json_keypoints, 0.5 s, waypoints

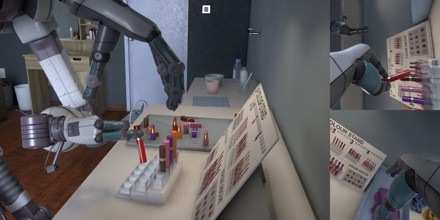R 622 -309 332, 0 0 -100, 100 0 0, 119, tips 21 -14 152, 30 130 154, 6 130 155. L 543 -73 164, 82 55 -15, -55 70 -46, 2, tips 21 -42 153, 24 -74 155, 9 -56 79. Base. Camera 793 -796 462, -22 93 -30, 97 23 0
{"right": {"points": [621.9, -308.2, 451.6, 552.5, -308.6, 331.5, 691.5, -308.7, 331.6], "thumb": [21.3, -13.6, 151.9], "index": [29.9, 129.6, 153.6], "middle": [5.7, 130.2, 154.5]}, "left": {"points": [444.2, -138.5, 181.8, 536.9, -65.0, 158.9, 548.8, -80.1, 169.0], "thumb": [21.2, -42.4, 153.1], "index": [24.0, -73.5, 155.2], "middle": [8.9, -55.6, 78.9]}, "base": [0.0, 0.0, 0.000]}

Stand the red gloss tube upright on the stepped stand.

{"right": {"points": [622.2, -308.6, 451.7, 552.7, -308.6, 331.7, 691.7, -308.6, 331.7]}, "left": {"points": [484.5, -144.4, 155.5, 579.5, -72.8, 136.7, 590.0, -87.3, 145.7], "thumb": [23.1, -50.4, 150.6], "index": [24.9, -66.0, 152.7], "middle": [8.8, -55.6, 78.7]}, "base": [-0.1, -0.1, 0.000]}
